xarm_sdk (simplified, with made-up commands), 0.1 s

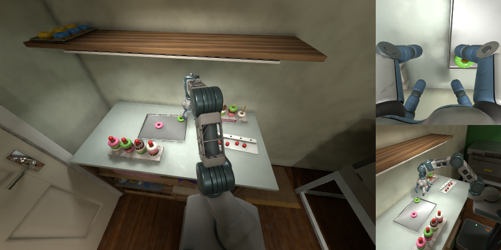R 658 243 97, 13 0 -99, 66 74 9, 83, tips 0 -51 157, 51 0 157, 0 51 158, -51 0 157. Base. Camera 18 174 708, 66 9 -75, 14 -99 0
arm.set_servo_cartesian([658.3, 242.9, 97.3, 174.9, 5.8, 137.6])
arm.set_gripper_position(441)
arm.move_thumb(0.0, -51.1, 157.3)
arm.move_index(51.4, 0.0, 157.1)
arm.move_middle(0.0, 51.0, 157.5)
arm.move_ring(-50.8, 0.0, 157.2)
base.move(0.0, 0.0, 0.0)

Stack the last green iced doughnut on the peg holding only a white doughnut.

arm.set_servo_cartesian([670.8, 292.2, 94.1, 174.8, 5.9, 138.0])
arm.set_gripper_position(443)
arm.move_thumb(0.0, -51.1, 157.4)
arm.move_index(51.2, 0.0, 157.2)
arm.move_middle(0.0, 51.2, 157.5)
arm.move_ring(-51.3, 0.0, 157.0)
